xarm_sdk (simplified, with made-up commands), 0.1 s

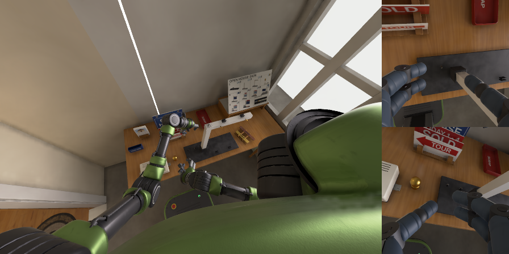R 318 -72 935, 73 -14 -67, 18 -90 39, 20, tips 0 -19 146, 12 17 147, -12 18 147. L 518 -168 969, 16 -20 -97, -17 -97 17, 50, tips 0 34 145, 12 -33 146, -12 -33 146. Base. Camera 97 -25 1723, 50 -18 -85, -34 -94 0
right.set_servo_cartesian([317.9, -72.1, 935.1, 150.0, -39.3, 31.3])
right.set_gripper_position(132)
right.move_thumb(0.0, -19.0, 145.7)
right.move_index(11.5, 17.5, 146.7)
right.move_middle(-11.5, 17.9, 146.5)
left.set_servo_cartesian([518.5, -167.5, 968.7, 169.7, -11.1, -8.2])
left.set_gripper_position(335)
left.move_thumb(0.0, 34.0, 145.0)
left.move_index(11.5, -32.7, 146.4)
left.move_middle(-11.5, -32.9, 146.2)
base.move(0.0, 0.0, 0.0)

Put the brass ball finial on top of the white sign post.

right.set_servo_cartesian([318.1, -72.1, 935.0, 150.1, -39.3, 31.2])
right.set_gripper_position(135)
right.move_thumb(0.0, -19.0, 145.5)
right.move_index(11.5, 17.8, 146.8)
right.move_middle(-11.5, 17.9, 146.6)
left.set_servo_cartesian([499.6, -123.0, 918.9, 172.1, -7.1, 3.0])
left.move_thumb(0.0, 34.2, 145.1)
left.move_index(11.5, -33.0, 146.4)
left.move_middle(-11.5, -33.2, 146.2)
base.move(0.1, 0.2, 0.0)
